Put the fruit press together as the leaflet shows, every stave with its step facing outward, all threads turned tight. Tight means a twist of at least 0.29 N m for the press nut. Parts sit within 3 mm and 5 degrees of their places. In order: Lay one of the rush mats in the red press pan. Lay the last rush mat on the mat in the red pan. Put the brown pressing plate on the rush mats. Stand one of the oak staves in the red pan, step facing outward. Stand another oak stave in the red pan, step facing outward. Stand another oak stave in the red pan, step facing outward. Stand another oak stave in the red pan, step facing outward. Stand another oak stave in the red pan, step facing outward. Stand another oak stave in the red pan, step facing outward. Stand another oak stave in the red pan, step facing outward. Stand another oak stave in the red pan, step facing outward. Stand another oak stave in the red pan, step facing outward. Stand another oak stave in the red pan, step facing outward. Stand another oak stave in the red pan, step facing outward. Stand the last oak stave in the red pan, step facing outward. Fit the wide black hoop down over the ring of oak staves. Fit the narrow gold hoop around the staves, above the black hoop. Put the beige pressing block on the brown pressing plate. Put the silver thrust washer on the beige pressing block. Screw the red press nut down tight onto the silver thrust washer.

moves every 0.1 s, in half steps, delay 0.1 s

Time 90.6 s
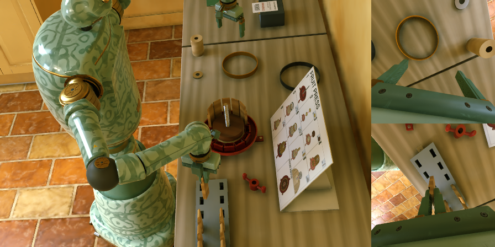C548 R475826490498600500585501448007e417760452 L504836680500600501426500567110e440757704

R554486583498602505500
R553488581497604504500
R550490578497602504500
R548492574498602505500
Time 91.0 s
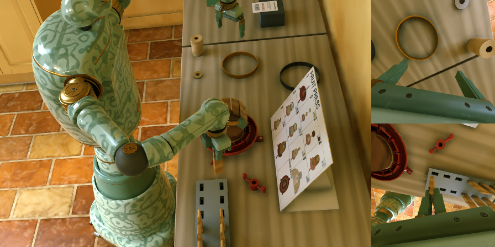C548 R485824506496600501534502406007e430761460 L504836680500600501426500567110e440757704

R549492576496604506500
R551492577494602505500
R552492579494602505500
R551492582495602507500
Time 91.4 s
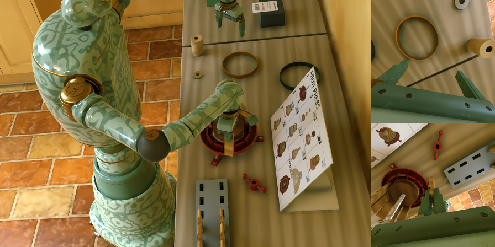C548 R497822525493600502451499413007e447765478 L504836680500600501426500567110e440757704

R555494584495602507500
R559500589492600506500
R559510587492592506500
R544524572496570504500
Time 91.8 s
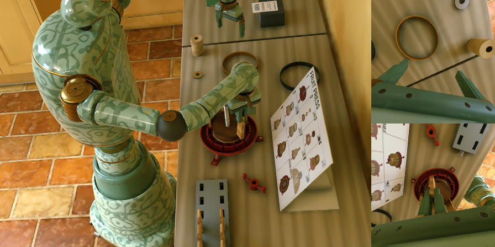C548 R509821545491599504405492471007e457767500 L504836680500600501426500567110e440757704

R527534551496546502500
R508536534497524499500
R495530522
R496516511
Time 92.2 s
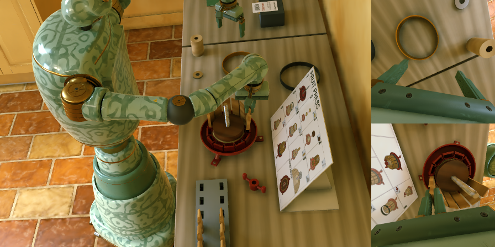C548 R513828555490599504400490500007e459771510 L504836680500600501426500567110e440757704

R497504504500500500500
hold
R499498498
R499500498
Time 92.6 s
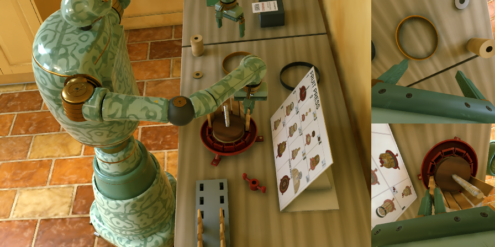C548 R513830557491599504400491501007e459773511 L504836680500600501426500567110e440757704

R497504499
R498506496502502499500
R502504495
R504502494499500498500
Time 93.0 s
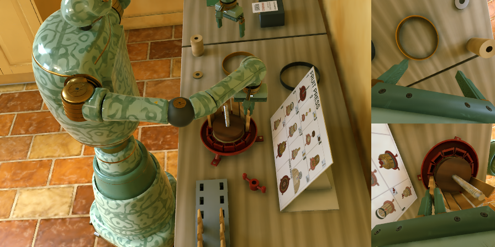C548 R513831556491599505400491502007e459773510 L504836680500600500426500567110e440757704

R499502498496500496500
R494502501494500492500
R492502502493500490500
R492504502494500492500
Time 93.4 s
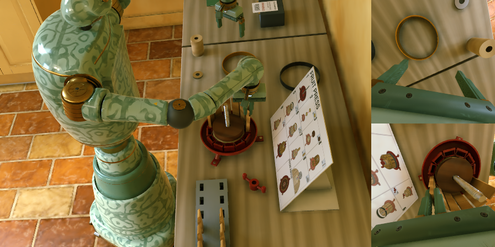C548 R512831557496600503400496501007e459774508 L504836680500600500426500567110e440757704

R494504501495500494500
R492504502495500494500
R493504504495500494500
R495506503496500496500
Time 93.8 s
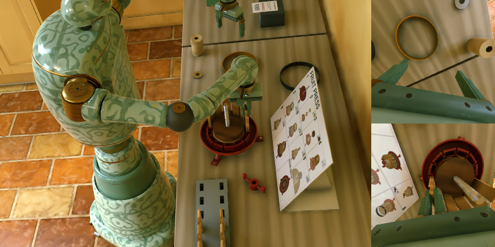C548 R511832557501600500400501501007e458774506 L504836680500600500426500567110e440757704

R496508502
R497510499
R497512499
R497510499
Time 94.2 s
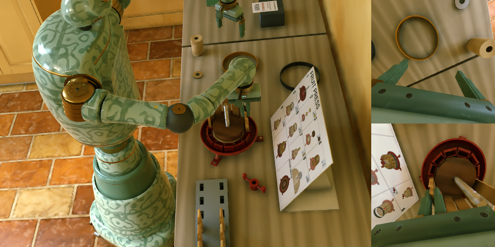C548 R510835558502600499400502501007e458776506 L504836680500600500426500567110e440757704

R498510501
R498508501
R497504499
R497502499
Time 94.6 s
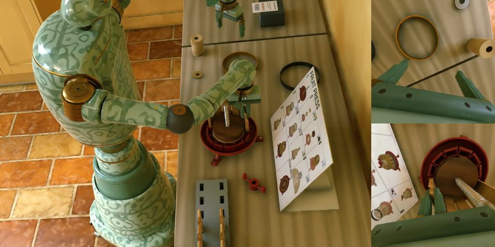C548 R510836558502600499400502501007e458777506 L504836680500600500426500567110e440757704

hold
hold
R500500500500500500500
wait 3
R497500499500500500518
hold
R500498500
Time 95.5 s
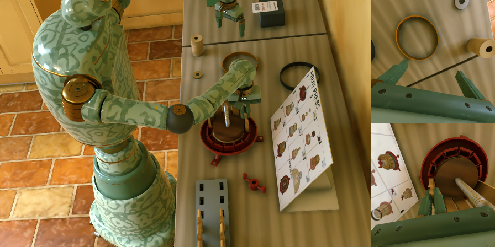C548 R510836558502600499400502501025e458777506 L504836680500600501426500567110e440757704

R500498500
R498494501
R497474499
R498450496
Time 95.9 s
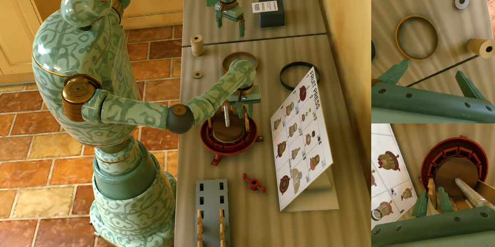C548 R510835558502600499400502501025e458776506 L504836680500600501426500567110e440757704

R496444487
R489452472500500500503
R481466443
R473480413
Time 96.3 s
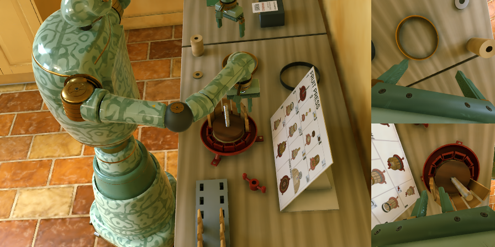C548 R509826555502600499400502501028e458771502 L504836680500600500426500567110e440757704

R467494392
R461502381
R459508377
R459512377
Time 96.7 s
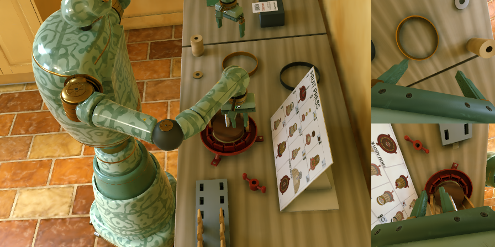C548 R503824533503600499400503501028e449769482 L504836680500600500426500567110e440757704

R459514375
R459514377
R460514379501498502500
R459514377
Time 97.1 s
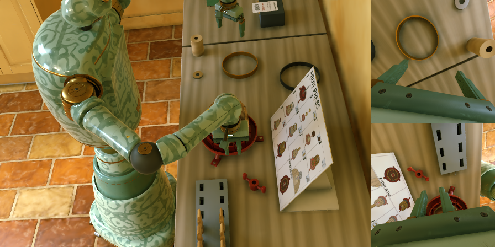C548 R496826506502600499400502501028e435770464 L504836680500600500426500567110e440757704

R459516377
R460518379
R464526386
R467534398
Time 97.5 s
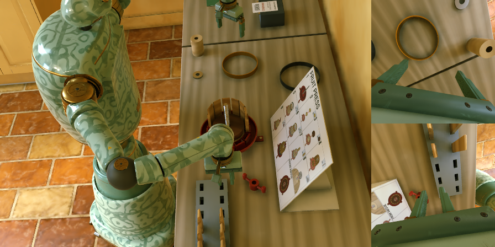C548 R488830479501600500400501500028e419769453 L504836680500600500426500567110e440757704

R475540427498500501500
R484548454
R494554479
R499552494
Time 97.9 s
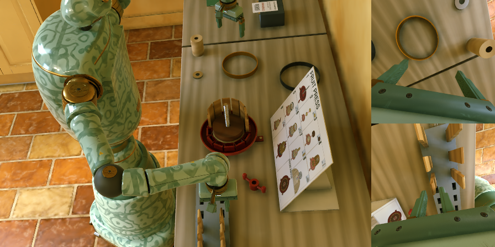C548 R483839462501600499400501500028e412771450 L504836680500600500426500567110e440757704

R500532500
hold
hold
hold
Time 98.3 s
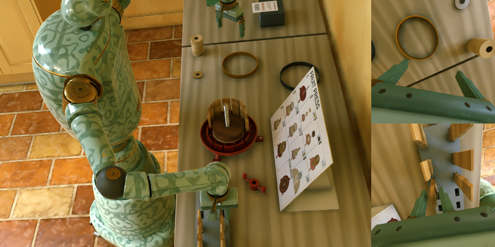C548 R483847461501600499400501500028e413774451 L504836680500600501426500567110e440757704

hold
R498500501500500500472
hold
hold
R500498500
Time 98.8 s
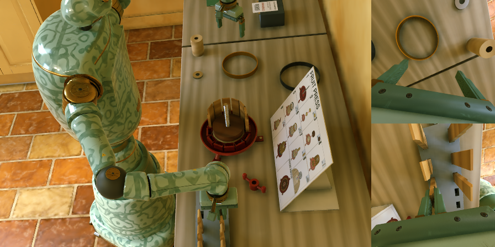C548 R483847461501600499400501500007e413774451 L504836680500600501426500567110e440757704

R500494500
R500476500
R498454501
R499438503
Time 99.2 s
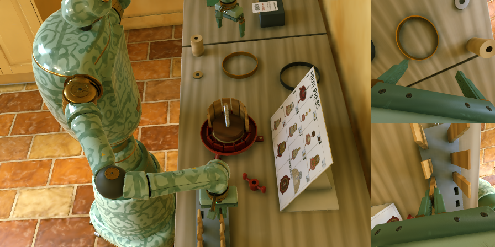C548 R483843461501600499400501500007e412773451 L504836680500600501426500567110e440757704

R498434510
R497444530
R496456551502500499500
R493464581
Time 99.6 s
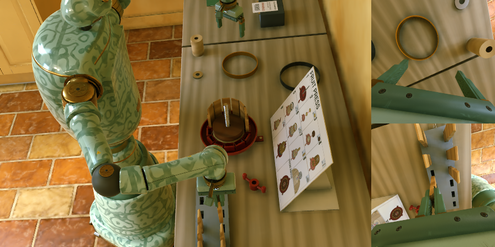C548 R482829467501600499400501500007e411769450 L504836680500600501426500567110e440757704

R491470607503500496500
R490476621503500496500
R490482623503500496500e537498515
R489486626504500496500e540500518
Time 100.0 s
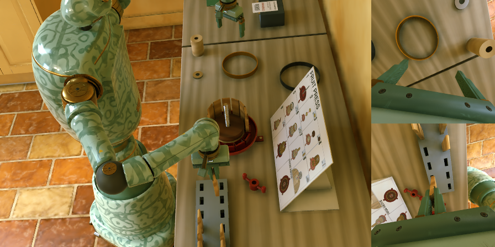C548 R480825489504600500400504501007e414769451 L504836680500600501426500567110e440757704

R489488626504500496500
R489488626504500496500
R490490625504500496500
R490492625503500496500
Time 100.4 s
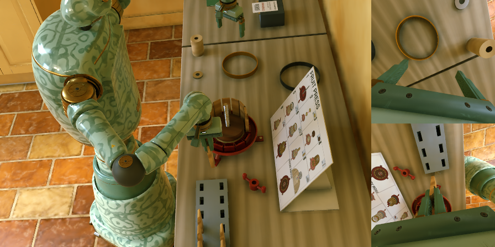C548 R476822519508600503400508501007e428770459 L504836680500600501426500567110e440757704

R489494626503500496500
R490498623502500495500
R490506614502500495500
R491518591503500496500
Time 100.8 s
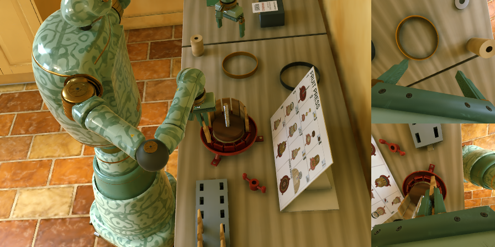C548 R474821542511599504401511501007e440772470 L504836680500600501426500567110e440757704

R496528564
R503534543
R509536531502498499500
R507524519
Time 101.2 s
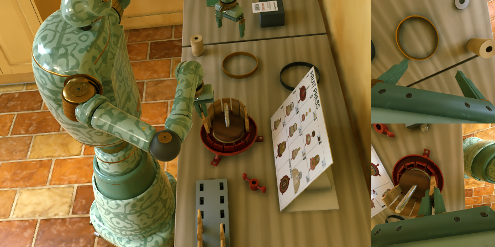C548 R473829556512599505401512501007e448778483 L504836680500600501426500567110e440757704

hold
hold
hold
hold
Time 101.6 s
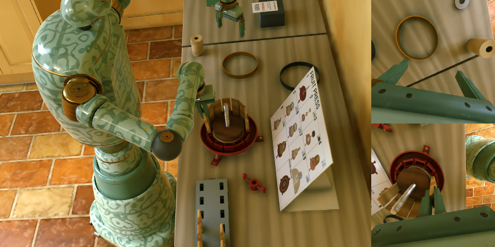C548 R474830557512599506401512501007e449779484 L504836680500600501426500567110e440757704

hold
R500502500
R500506500
R500506500
R500504500
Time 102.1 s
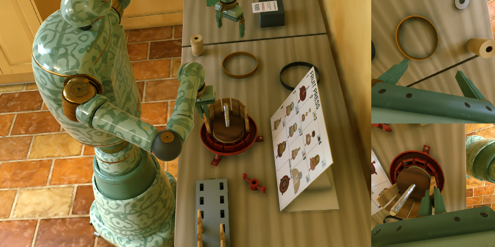C548 R474831557512599506401512501007e449780484 L504836680500600501426500567110e440757704

R496504497
R493502495
R496504496499502503500
R502504499497502508500
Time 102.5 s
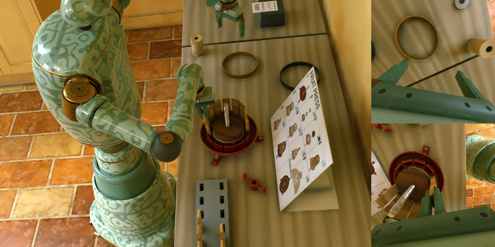C548 R473831557513599506401513501007e448780483 L504836680500600500426500567110e440757704

R505504502494500510500
R506502504494500510500
R505502502495500509500
R505502502495500509500
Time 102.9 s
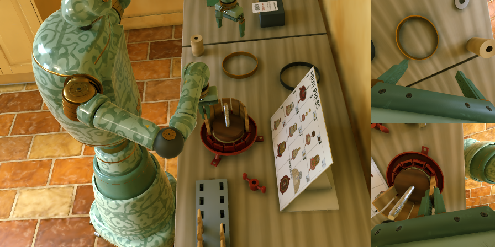C548 R475832558506600503400506501007e450780486 L504836680500600500426500567110e440757704

R506502504495500507500
R504506503
R503508501
R502510499
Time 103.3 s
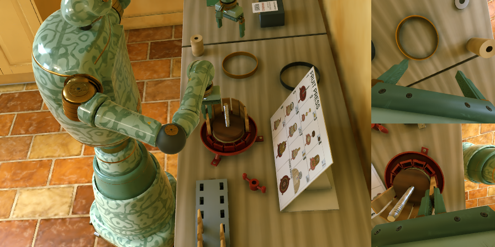C548 R476834558502600500400502501007e452779489 L504836680500600501426500567110e440757704

R500510500
R500510500500500500500
R500510500
R500510500
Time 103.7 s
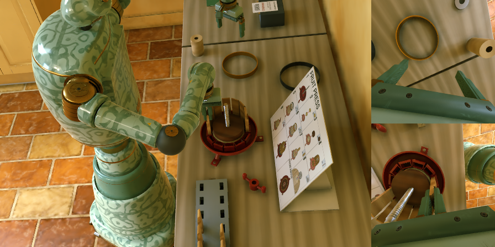C548 R476836558501600500400501501007e451781489 L504836680500600501426500567110e440757704

R500506500
hold
hold
R500500500
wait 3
R500500500500500500518
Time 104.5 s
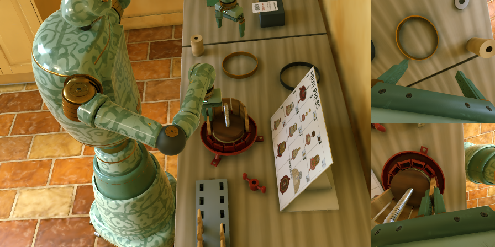C548 R476836558501600500400501501007e451781490 L504836680500600501426500567110e440757704

hold
hold
hold
R497492499
R500470500
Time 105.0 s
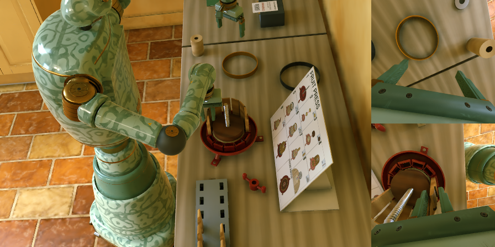C548 R476836558501600500400501501025e451781490 L504836680500600501426500567110e440757704

R500450496
R497446486
R493454468500500500503
R490468438
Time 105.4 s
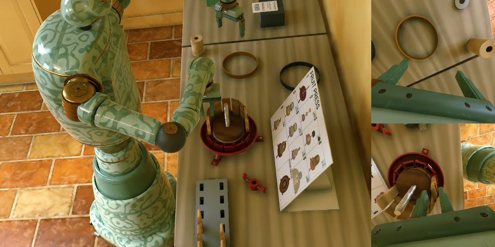C548 R476827556501600500400501501025e451774486 L504836680500600500426500567110e440757704

R486482409
R483494388
R480502378
R479510376
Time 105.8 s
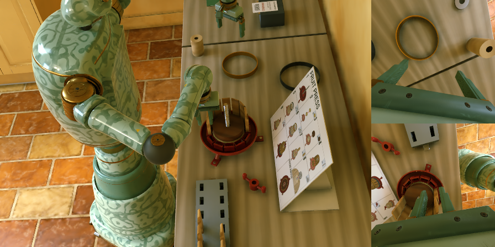C548 R474824539501600500400501501028e442772473 L504836680500600500426500567110e440757704

R481512376
R481512376
R480514374
R479514376
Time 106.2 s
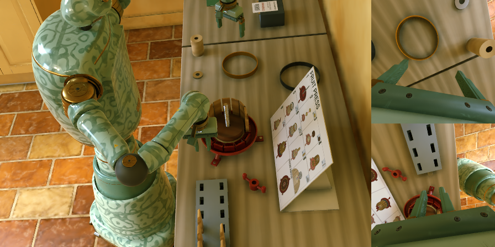C548 R471826512501600500400501501028e423771456 L504836680500600500426500567110e440757704

R481514376
R481516376
R482522377
R483528388
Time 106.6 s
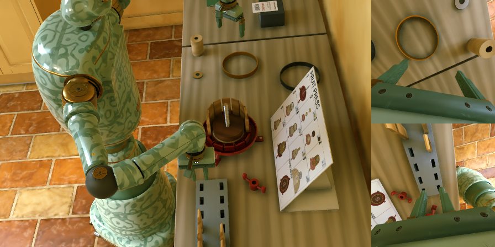C548 R468830481501600500400501501028e402768446 L504836680500600500426500567110e440757704

R484534405
R489542432
R494550461
R498554483
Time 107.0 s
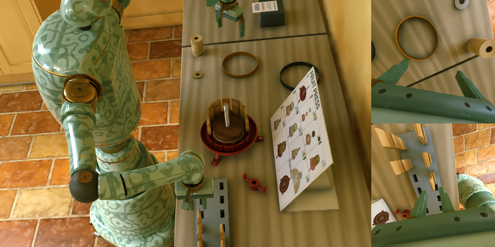C548 R466839463500600500400500501028e396769445 L504836680500600500426500567110e440757704

R500548496
R498526501
hold
hold
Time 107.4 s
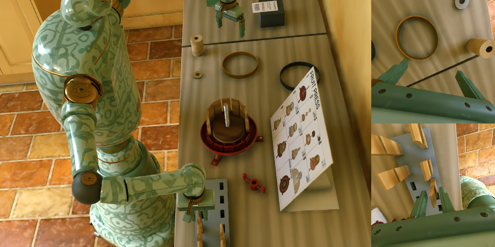C548 R465847461500600500400500501028e397771446 L504836680500600501426500567110e440757704

hold
R501500502500500500472
hold
hold
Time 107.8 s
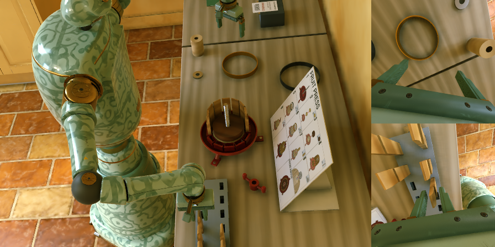C548 R465847462500600499400500501020e397771446 L504836680500600501426500567110e440757704

hold
R500492500
R500468500
R500446500
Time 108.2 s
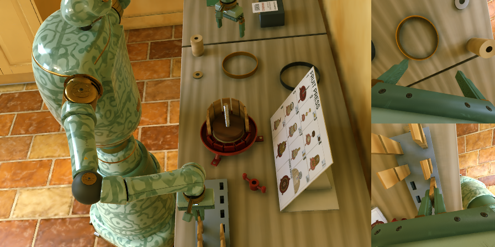C548 R466845462500600499400500501007e397771446 L504836680500600501426500567110e440757704

R499438503500496500500
R506438513500488500500
R519446533501472502500
R533456557503452501500e544492507
